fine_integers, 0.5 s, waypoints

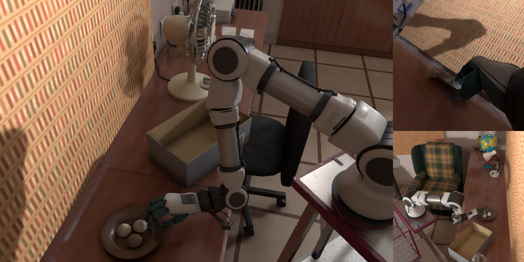R 734 -391 746, 69 -24 -68, 65 -23 73, 21, tips 15 29 125, 21 64 125, 4 65 125, -12 65 122. Camera 924 116 1585, -40 -62 -67, -85 52 1
73373,-39117,74613,19648,13921,6041,2081,1520,2882,12456,2101,6444,12521,402,6481,12541,-1247,6534,12180

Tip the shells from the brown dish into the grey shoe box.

73521,-39186,74615,19642,13914,6044,1713,1522,2979,12456,2101,6044,12521,402,5980,12541,-1247,5934,12180
